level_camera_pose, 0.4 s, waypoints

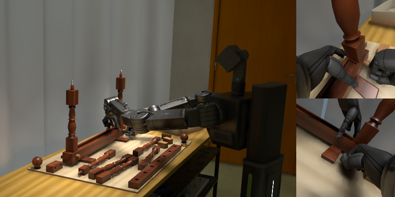R -80 640 2142, -25 95 -18, -92 -18 36, 0, tips 29 55 85, 17 35 54, 5 37 60, -8 31 50, -18 31 46. L -163 589 2143, 33 93 16, 61 -7 -79, 78, tips 13 11 103, 27 -76 107, 7 -85 106, -8 -33 56, -18 -33 50. Base. Camera 658, 1 19 98, 100 -4 0
R480660786475595482408482536000t500500500i500500500m500500500r500500500l500500500 L459647786533593516561493421078t500500500i500500500m500500500r500500500l500500500 B500500500

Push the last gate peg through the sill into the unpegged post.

R480660785475595482409483537000m500499499 L460648785534593514559491419079t501500500i496499500m499496499
